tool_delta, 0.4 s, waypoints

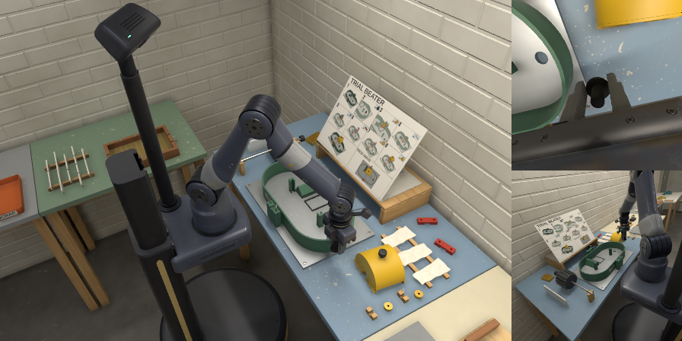R 183 1111 839, 0 100 -1, 46 0 -89, 31. Base. Camera 1212, -5 67 74, 100 7 0

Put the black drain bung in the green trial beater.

R535403503501500500469 B500500500
